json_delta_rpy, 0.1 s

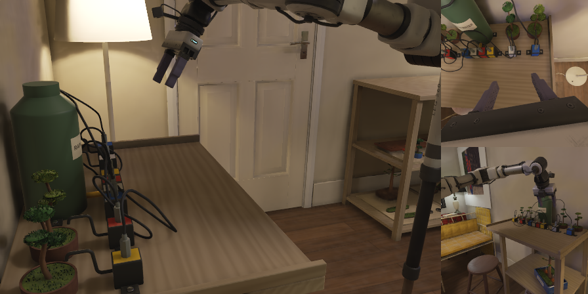R 845 -50 212, 43 27 -86, 53 -85 0, 69. Base. Camera 669 924 361, 4 -95 -31, -100 -4 0

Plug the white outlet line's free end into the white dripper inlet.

{"arm": {"position": {"x": -1.1, "y": -0.8, "z": 0.6}}}
